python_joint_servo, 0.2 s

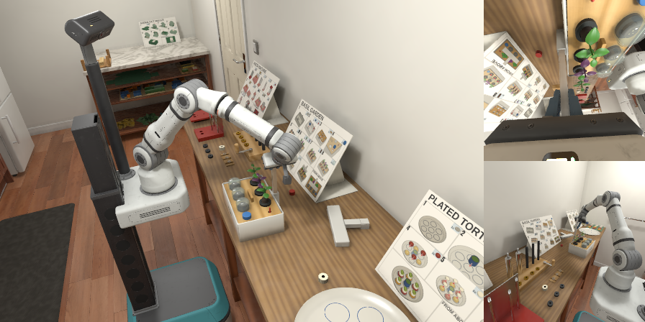R joints 50 39 75 29 100 -141, 477 -332 208, 5 70 -71, -100 7 0, 15. Torso joints 511. Base. Camera 87 -1404 920, 21 83 -51, 95 -30 -10
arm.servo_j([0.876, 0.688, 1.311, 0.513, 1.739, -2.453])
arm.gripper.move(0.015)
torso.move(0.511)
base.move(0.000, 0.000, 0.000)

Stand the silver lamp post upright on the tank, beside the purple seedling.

arm.servo_j([0.876, 0.709, 1.337, 0.510, 1.696, -2.477])
arm.gripper.move(0.000)
